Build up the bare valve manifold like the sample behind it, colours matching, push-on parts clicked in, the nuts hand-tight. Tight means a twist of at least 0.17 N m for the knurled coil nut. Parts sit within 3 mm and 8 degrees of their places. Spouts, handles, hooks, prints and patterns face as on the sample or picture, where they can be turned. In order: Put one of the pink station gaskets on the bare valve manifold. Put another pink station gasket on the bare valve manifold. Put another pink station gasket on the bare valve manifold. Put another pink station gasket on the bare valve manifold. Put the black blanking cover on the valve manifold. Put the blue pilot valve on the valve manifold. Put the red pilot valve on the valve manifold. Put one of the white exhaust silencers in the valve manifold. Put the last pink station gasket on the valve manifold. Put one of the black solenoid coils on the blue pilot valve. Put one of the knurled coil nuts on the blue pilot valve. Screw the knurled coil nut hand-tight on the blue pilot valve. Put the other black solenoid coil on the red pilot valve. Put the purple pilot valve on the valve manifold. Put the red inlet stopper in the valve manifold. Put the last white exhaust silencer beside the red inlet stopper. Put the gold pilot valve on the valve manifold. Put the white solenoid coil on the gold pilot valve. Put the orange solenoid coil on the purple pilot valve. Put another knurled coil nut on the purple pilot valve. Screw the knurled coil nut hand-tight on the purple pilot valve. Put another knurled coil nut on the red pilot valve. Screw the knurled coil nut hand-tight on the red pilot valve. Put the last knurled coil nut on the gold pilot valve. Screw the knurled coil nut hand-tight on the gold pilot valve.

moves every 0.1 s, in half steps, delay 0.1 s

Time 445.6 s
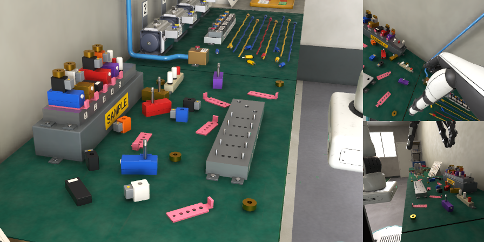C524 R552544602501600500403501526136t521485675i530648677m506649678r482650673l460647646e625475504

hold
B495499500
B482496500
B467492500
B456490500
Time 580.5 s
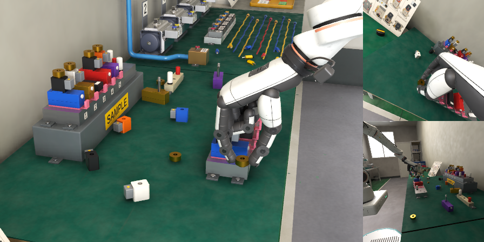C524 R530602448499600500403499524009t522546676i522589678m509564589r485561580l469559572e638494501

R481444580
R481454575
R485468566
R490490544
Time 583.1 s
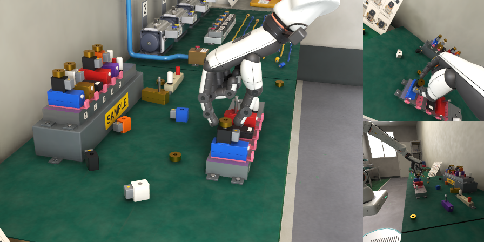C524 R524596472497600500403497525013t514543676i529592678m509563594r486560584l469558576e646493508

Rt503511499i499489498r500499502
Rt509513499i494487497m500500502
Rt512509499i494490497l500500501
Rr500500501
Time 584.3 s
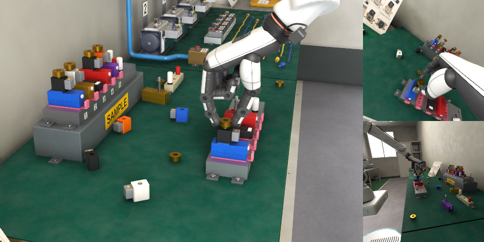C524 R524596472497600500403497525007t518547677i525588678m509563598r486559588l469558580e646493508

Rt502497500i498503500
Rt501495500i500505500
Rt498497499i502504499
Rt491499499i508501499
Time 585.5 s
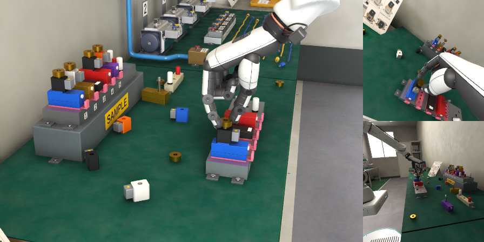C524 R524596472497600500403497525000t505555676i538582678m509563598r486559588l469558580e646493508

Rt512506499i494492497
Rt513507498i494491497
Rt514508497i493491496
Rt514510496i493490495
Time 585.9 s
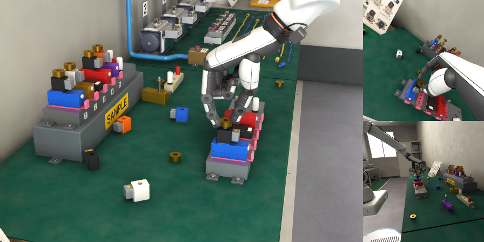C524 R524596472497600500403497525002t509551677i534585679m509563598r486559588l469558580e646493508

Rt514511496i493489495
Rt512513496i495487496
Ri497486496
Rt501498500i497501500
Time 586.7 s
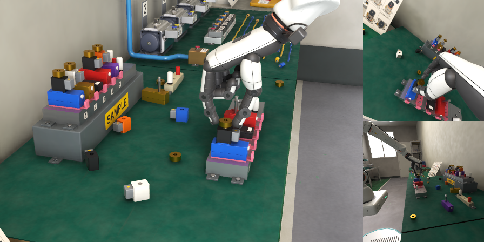C524 R524596472497600500403497525013t522543677i522592678m509563598r486559588l469558580e646493508

Rt483506500i516493500
Rt485509500i513492500
Rt494510499i505491499
Rt504512499i497489498
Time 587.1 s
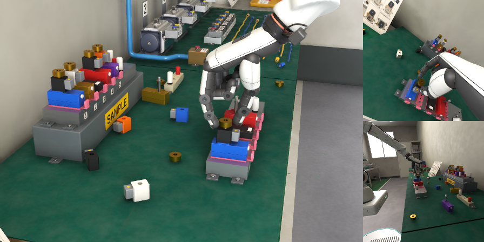C524 R524596472497600500403497525007t505547677i539587678m509563598r486559588l469558580e646493508

Rt510513498i493486497
Rt512508499i495490497
Ri495492497
Rt511506498
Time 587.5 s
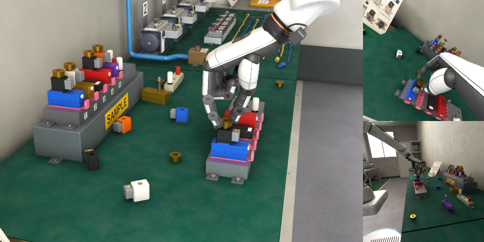C524 R524596472497600500403497525000t506555676i537581678m509563598r486559588l469558580e646493508

Rt512507497i494492496
Rt512508497i493491496
Rt513509497i493490496
Rt512511496i493489496
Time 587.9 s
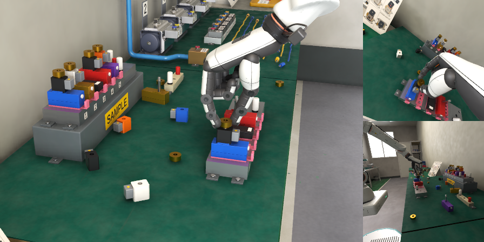C524 R524596472497600500403497525003t511550676i532585678m509563598r486559588l469558580e646493508

Rt512512496i494488496
Rt511513496
Rt505500500i497501500
Rt502497500i499504500
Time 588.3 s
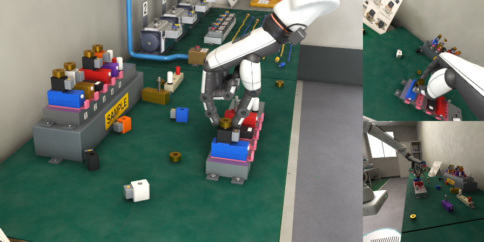C524 R524596472497600500403497525008t520546677i523588678m509563598r486559588l469558580e646493508

Rt501496499i500505499
Rt497497499i503503499
Rt490500500i509500500
Rt484505500i515496500
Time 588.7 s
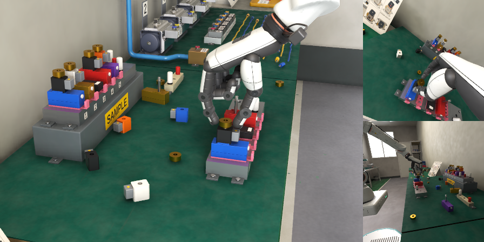C524 R524596472497600500403497525014t521543676i523593678m509563598r486559588l469558580e646493508

Rt484508500i515492500
Rt491509500i509491500
Rt501511499i501490499
Rt509513498i495487497
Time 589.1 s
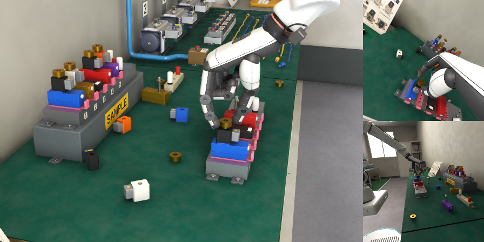C524 R524596472497600500403497525006t504548676i539587678m509563598r486559588l469558580e646493508

Rt510513498i493487496
Rt511507499i494491497
Rt511507499i494491497
Rt513507498i494491496
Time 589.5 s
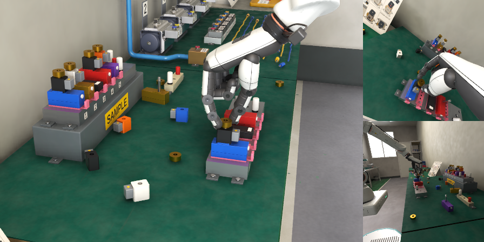C524 R524596472497600500403497525000t506554676i537583678m509563598r486559588l469558580e646493508

Rt513509497i494491496
Rt513510497i493490496
Rt512511496i493489496
Rt511512496i493488496
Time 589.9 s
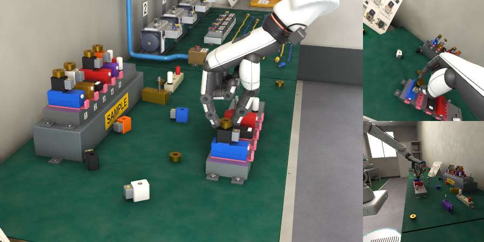C524 R524596472497600500403497525004t514549677i531587678m509563598r486559588l469558580e646493508

Rt509513496i495487496
Rt508514495i498487496
Rt501498499i498502499
Rt500495500i500505500
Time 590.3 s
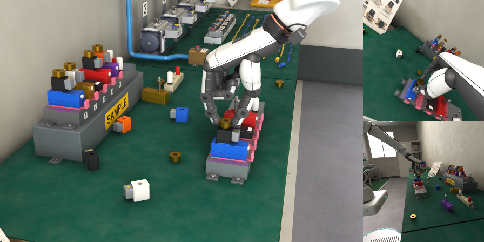C524 R524596472497600500403497525007t522547677i522588678m509563598r486559588l469558580e646493508

Rt497495500i501505500
Rt492498500i507502500
Rt486502500i513498500
Rt483507500i516493500
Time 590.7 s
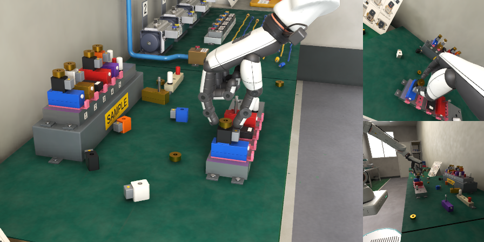C524 R524596472497600500403497525014t520543676i524593678m509563598r486559588l469558580e646493508

Rt488509500i512492500
Rt497510499i504491499
Rt506512499i496488498
Rt510513498i493486496
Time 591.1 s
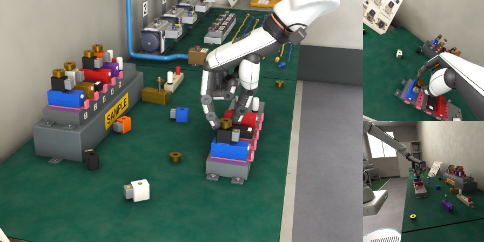C524 R524596472497600500403497525001t503551676i540584678m509563598r486559588l469558580e646493508

Rt511508499i495491497
Rt511507499i495492497
Rt512507499i495492497
Rt512507498i494492497
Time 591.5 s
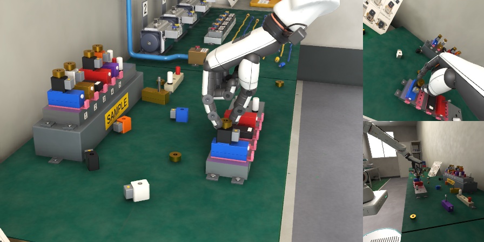C524 R524596472497600500403497525000t507554676i537582678m509563598r486559588l469558580e646493508

Rt513508497i493491496
Rt513509496i492490496
Rt513511496i493489496
Rt512513496i494488496
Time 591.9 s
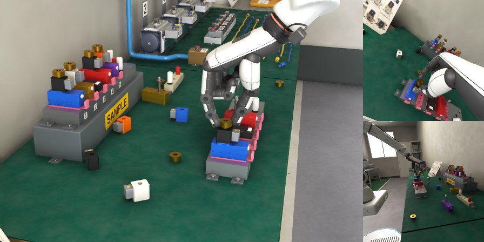C524 R524596472497600500403497525005t513549677i530587679m509563598r486559588l469558580e646493508

Rt511514496
Rt504499499i497501499
Rt501496499i499504499
Rt499495499i500504499
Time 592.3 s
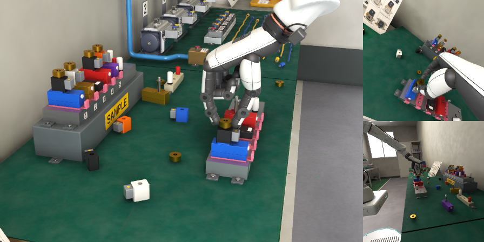C524 R524596472497600500403497525009t523546677i522589678m509563598r486559588l469558580e646493508

Rt495497500i504503500
Rt488501500i511499500
R501500502t484506500i516495500
Rt485509500i515492500
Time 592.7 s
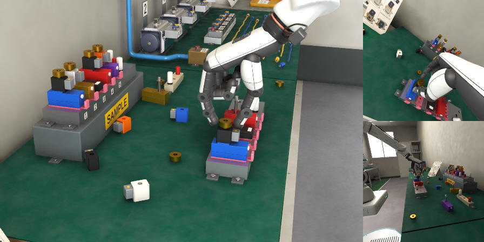C524 R524596472497600500403497525015t517542676i526593678m509563598r486559588l469558580e646493508

Rt493510500i507491500
Rt502511499i498489498
Rt509513499i493487497
Rt512508499
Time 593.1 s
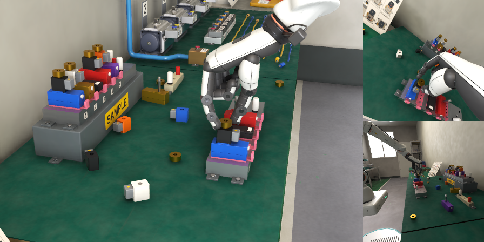C524 R524596472497600500403497525000t504553676i539583678m509563598r486559588l469558580e646493508

hold
Rt511507499i496491497
Rt510508498i494491496
Rt511508497i493491496
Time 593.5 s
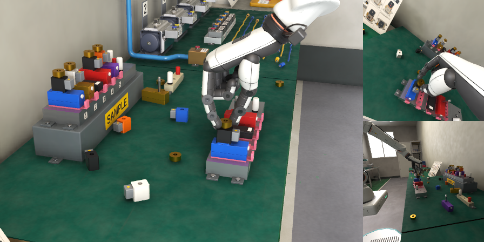C524 R524596472497600500403497525000t509552677i536583678m509563598r486559588l469558580e646493508

Rt512509496i492491496
Rt512510496i493489496
Rt511512496i494488496
Rt510513496i496488496
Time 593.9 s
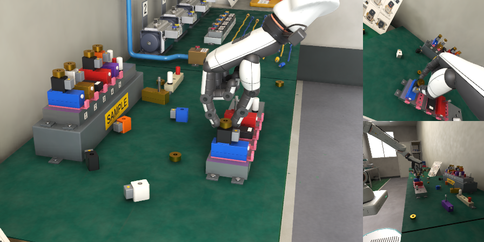C524 R524597472497600500403497525006t516548676i528587678m509563598r486559588l469558580e646493508

Rt504499500i497501500
Rt502497500i498503500
Rt501495499i500505499
Rt498497499i502504499
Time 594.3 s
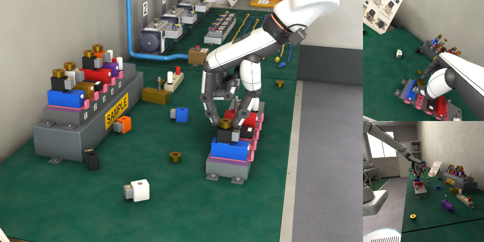C524 R524596472497600500403497525010t521545677i522590679m509563598r486559588l469558580e646493508

Rt491499500i508502500
Rt485504500i514497500
Rt483508500i515492500
Rt489509500i510491500
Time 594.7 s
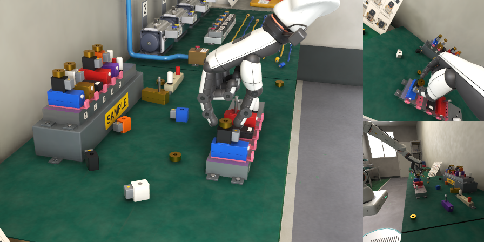C524 R524596472497600500403497525014t513543676i530592678m509563598r486559588l469558580e646493508

Rt499510499i502490499
Rt508513499i496488498
Rt511513498i494487496
Rt511507499i495491497
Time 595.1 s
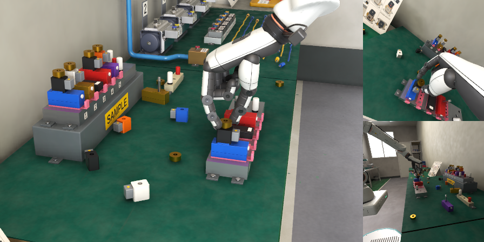C524 R524596472497600500403497525000t505554676i539582678m509563598r486559588l469558580e646493508

Rt511507499i495492497
Rt512506499i494492497
Rt512507498i493492496
Rt513508497i492491496
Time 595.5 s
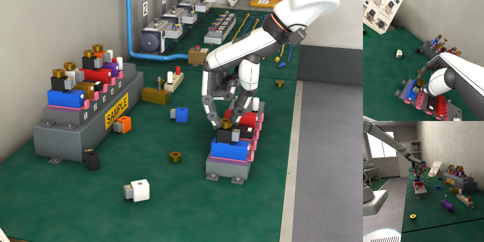C524 R524596472497600500403497525000t508553676i536583678m509563598r486559588l469558580e646493508

Rt514510496i493490496
Rt514511496i494489496
Rt512513496i495487496
Rt510514496
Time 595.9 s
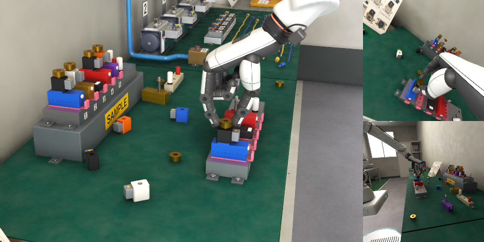C524 R524596472497600500403497525007t516547677i527588678m509563598r486559588l469558580e646493508

Rt502499500i498501500
Rt500495500i500504500
Rt498495500i501505500
Rt493497499i505503499
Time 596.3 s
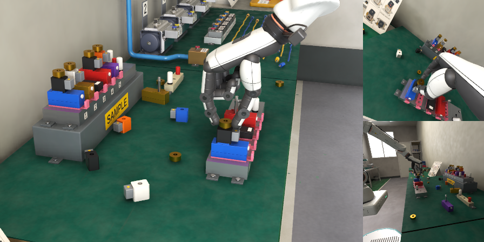C524 R524596472497600500403497525010t523545677i522590678m509563598r486559588l469558580e646493508

Rt487502500i512499500
Rt483507500i516494500
Rt485509500i513492500
Rt494510499i505491499
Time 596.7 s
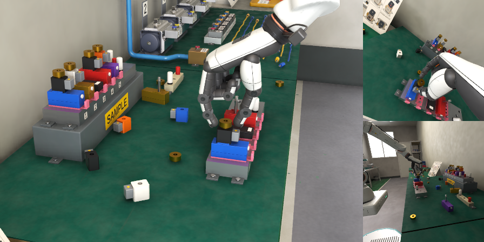C524 R524596472497600500403497525011t510544677i534591678m509563598r486559588l469558580e646493508

Rt504512499i497488498
Rt511513498i494486497
Rt512508499i495490497
Ri495492497
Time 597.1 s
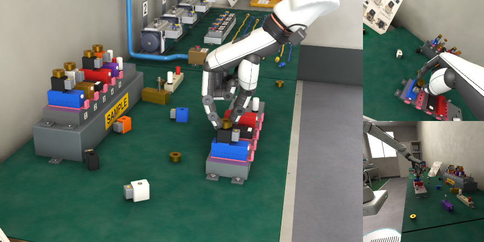C524 R524596472497600500403497525000t505555676i538581678m509563598r486559588l469558580e646493508

Rt511506499i494492497
Rt512507498i494492497
Rt512508497i493491496
Rt513509496i493491495
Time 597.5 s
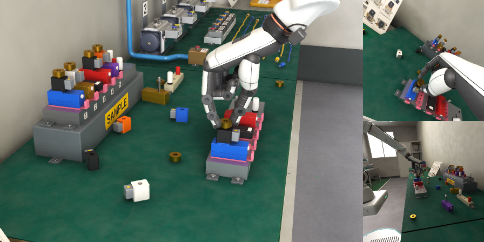C524 R524596472497600500403497525001t509552677i534584679m509563598r486559588l469558580e646493508

Rt513510496i493490496
Rt512512496i494488496
Rt510513496
Rt504499500i497501500
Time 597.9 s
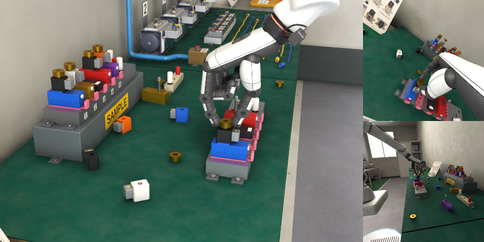C524 R524597472497600500403497525007t518547676i525588678m509563598r486559588l469558580e646493508

Rt502497500i499503500
Rt501496500i500505500
Rt498497499i503503499
Rt490500500i509500500
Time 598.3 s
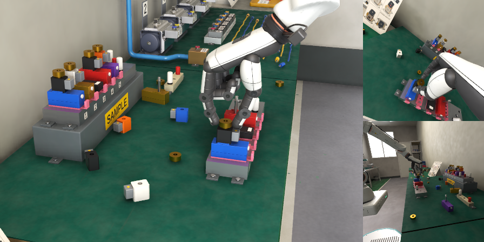C524 R524596472497600500403497525012t522544677i522591678m509563598r486559588l469558580e646493508

Rt484505500i515496500
Rt483508500i515492500
Rt491509499i509492499
Rt501511499i500490499
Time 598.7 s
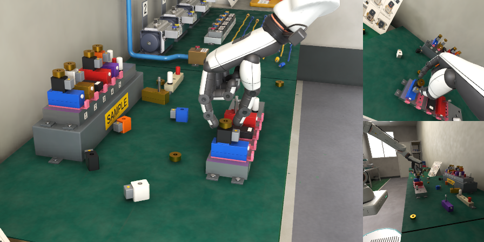C524 R524596472497600500403497525008t506546677i537589678m509563598r486559588l469558580e646493508

Rt509513498i495487497
Rt510513499i493487497
Rt511508499i494491497
Rt512507499
